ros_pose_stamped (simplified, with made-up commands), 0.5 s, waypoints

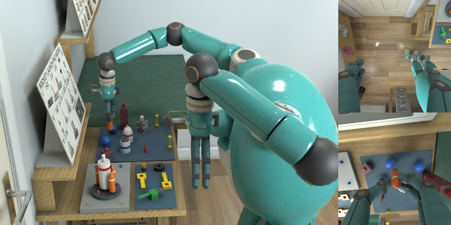R 555 -327 131, 0 0 -100, 0 -100 0, 9, tips 0 -12 145, 12 15 146, -12 12 146. L 259 391 369, 0 0 -100, 0 -100 0, 126, tips 0 75 145, 12 -74 147, -12 -74 147. Base. Camera 338 1277 941, -1 -90 -44, -100 1 0
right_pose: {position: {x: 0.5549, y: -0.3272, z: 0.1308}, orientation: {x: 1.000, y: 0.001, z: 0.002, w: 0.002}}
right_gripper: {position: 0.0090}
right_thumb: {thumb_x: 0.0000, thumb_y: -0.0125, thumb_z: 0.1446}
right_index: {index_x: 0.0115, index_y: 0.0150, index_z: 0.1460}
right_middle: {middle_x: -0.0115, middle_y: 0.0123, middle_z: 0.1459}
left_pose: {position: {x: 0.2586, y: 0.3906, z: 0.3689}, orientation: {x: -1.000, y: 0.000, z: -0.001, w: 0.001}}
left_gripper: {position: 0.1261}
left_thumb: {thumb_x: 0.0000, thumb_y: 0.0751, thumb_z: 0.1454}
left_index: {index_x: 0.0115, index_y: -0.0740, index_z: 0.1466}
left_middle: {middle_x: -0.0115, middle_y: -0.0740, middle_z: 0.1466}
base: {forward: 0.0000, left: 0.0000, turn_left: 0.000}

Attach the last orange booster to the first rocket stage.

right_pose: {position: {x: 0.5577, y: -0.1900, z: 0.1862}, orientation: {x: 0.976, y: 0.218, z: 0.004, w: 0.002}}
right_gripper: {position: 0.0000}
right_thumb: {thumb_x: 0.0000, thumb_y: 0.0054, thumb_z: 0.1366}
right_index: {index_x: 0.0115, index_y: -0.0015, index_z: 0.1395}
right_middle: {middle_x: -0.0115, middle_y: -0.0012, middle_z: 0.1404}
left_pose: {position: {x: 0.2593, y: 0.3906, z: 0.3685}, orientation: {x: -1.000, y: 0.000, z: -0.001, w: 0.001}}
base: {forward: 0.0000, left: -0.0001, turn_left: 0.000}
